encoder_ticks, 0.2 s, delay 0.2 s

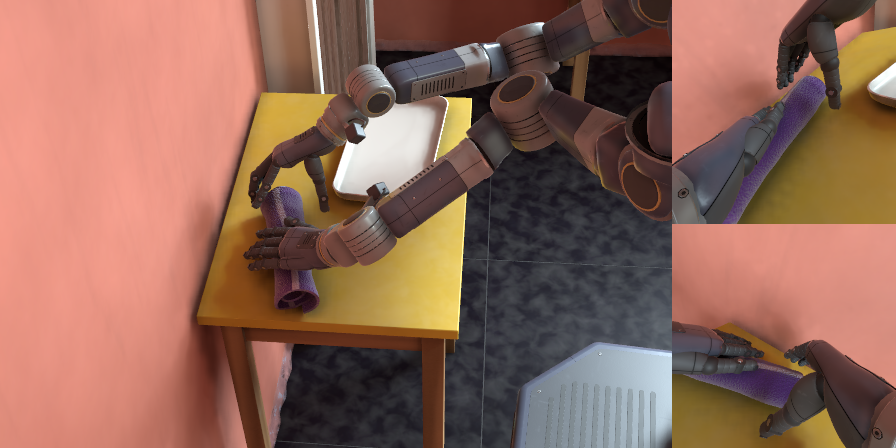R joints 18 50 -60 64 40 -42 26, 656 -7 793, 10 35 -93, 96 22 19, 96, tips 15 -12 123, 21 104 125, 4 106 125, -13 106 121, -28 104 102. L joints -45 70 109 75 -22 -55 -73, 605 88 741, 9 -23 -97, -96 23 -14, 25, tips 57 -104 72, 27 -143 97, 2 -145 111, -17 -144 98, -40 -123 85. Torso joints 512. Base. Camera 224 1228 2008, 20 -69 -70, -97 -21 -7
2249,2615,1360,2773,2499,1568,2343,96,15,-12,123,21,104,125,4,106,125,-13,106,121,-28,104,102,1532,2844,3293,2904,1799,1422,1212,25,57,-104,72,27,-143,97,2,-145,111,-17,-144,98,-40,-123,85,512,0,0,2048

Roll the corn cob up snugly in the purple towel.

2232,2645,1350,2724,2537,1594,2329,96,15,-12,123,21,105,125,4,106,125,-13,106,122,-28,105,102,1583,2865,3274,2836,1727,1444,1258,29,55,-104,75,27,-143,97,5,-153,102,-17,-144,98,-40,-123,85,512,0,0,2048
